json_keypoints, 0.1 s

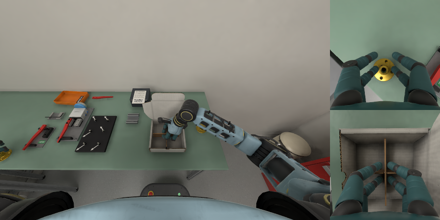R 388 -9 890, 0 37 -93, 100 0 0, 9, tips 19 -13 131, 19 13 131, -19 13 131, -19 -13 131. L 301 822 887, 44 37 -82, 64 -77 0, 29, tips 19 22 131, 19 -23 131, -19 -22 131, -19 23 131. Base. Head 0 52. Camera 127 3 1432, 61 0 -79, 0 -100 0
{"right": {"points": [387.8, -53.3, 1001.6, 373.2, -8.7, 890.2, 402.5, -8.8, 890.2], "thumb": [18.7, -12.6, 130.8], "index": [18.6, 12.8, 130.9], "middle": [-18.6, 12.7, 131.0], "ring": [-18.6, -12.8, 130.8]}, "left": {"points": [248.0, 777.9, 985.0, 316.6, 803.5, 886.8, 285.1, 841.0, 886.8], "thumb": [18.6, 22.4, 131.0], "index": [18.6, -22.8, 130.9], "middle": [-18.6, -22.4, 131.1], "ring": [-18.6, 22.6, 131.3]}, "base": [0.0, 0.0, 0.000], "head": [0.001, 0.907]}

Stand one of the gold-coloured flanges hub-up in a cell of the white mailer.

{"right": {"points": [388.1, -53.7, 1001.4, 376.7, -9.2, 890.0, 399.2, -9.2, 890.0], "thumb": [18.7, -8.7, 130.8], "index": [18.6, 8.3, 130.9], "middle": [-18.6, 8.0, 131.0], "ring": [-18.6, -8.9, 130.8]}, "left": {"points": [246.4, 777.0, 985.4, 312.7, 805.6, 887.3, 286.1, 837.2, 887.3], "thumb": [18.6, 17.5, 131.0], "index": [18.6, -18.1, 130.9], "middle": [-18.6, -17.4, 131.1], "ring": [-18.6, 17.6, 131.3]}, "base": [0.0, 0.2, 0.000], "head": [-0.001, 0.907]}
